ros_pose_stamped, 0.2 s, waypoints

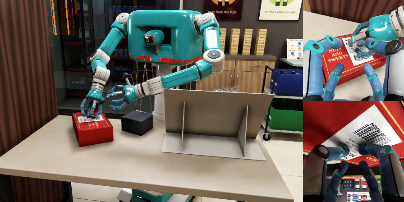R 600 -71 90, 56 9 -82, 46 79 40, 25, tips 0 -18 122, 19 0 122, 0 21 123, -21 0 123. L 567 42 182, 41 -85 -34, -39 -49 78, 50, tips 0 32 123, 32 0 123, 0 -32 123, -32 0 123. Base. Camera 1400 772 535, -81 -50 -31, -53 85 1
right_pose: {position: {x: 0.5996, y: -0.0710, z: 0.0904}, orientation: {x: 0.293, y: 0.909, z: 0.133, w: 0.265}}
right_gripper: {position: 0.0250}
right_thumb: {thumb_x: 0.0000, thumb_y: -0.0176, thumb_z: 0.1218}
right_index: {index_x: 0.0195, index_y: 0.0000, index_z: 0.1223}
right_middle: {middle_x: 0.0000, middle_y: 0.0208, middle_z: 0.1232}
right_ring: {ring_x: -0.0209, ring_y: 0.0000, ring_z: 0.1233}
left_pose: {position: {x: 0.5669, y: 0.0422, z: 0.1819}, orientation: {x: 0.815, y: -0.061, z: 0.286, w: 0.500}}
left_gripper: {position: 0.0499}
left_thumb: {thumb_x: 0.0000, thumb_y: 0.0317, thumb_z: 0.1234}
left_index: {index_x: 0.0316, index_y: 0.0000, index_z: 0.1230}
left_middle: {middle_x: 0.0000, middle_y: -0.0316, middle_z: 0.1234}
left_ring: {ring_x: -0.0321, ring_y: 0.0000, ring_z: 0.1228}
base: {forward: 0.0000, left: 0.0000, turn_left: 0.000}

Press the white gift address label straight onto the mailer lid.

right_pose: {position: {x: 0.5872, y: -0.0620, z: 0.0998}, orientation: {x: 0.294, y: 0.909, z: 0.133, w: 0.265}}
right_gripper: {position: 0.0300}
right_thumb: {thumb_x: 0.0000, thumb_y: -0.0219, thumb_z: 0.1233}
right_index: {index_x: 0.0218, index_y: 0.0000, index_z: 0.1230}
right_middle: {middle_x: 0.0000, middle_y: 0.0211, middle_z: 0.1234}
right_ring: {ring_x: -0.0212, ring_y: 0.0000, ring_z: 0.1234}
left_pose: {position: {x: 0.5670, y: 0.0418, z: 0.1815}, orientation: {x: 0.815, y: -0.062, z: 0.286, w: 0.500}}
left_gripper: {position: 0.0498}
left_thumb: {thumb_x: 0.0000, thumb_y: 0.0313, thumb_z: 0.1234}
left_index: {index_x: 0.0312, index_y: 0.0000, index_z: 0.1229}
left_middle: {middle_x: 0.0000, middle_y: -0.0313, middle_z: 0.1233}
left_ring: {ring_x: -0.0322, ring_y: 0.0000, ring_z: 0.1227}
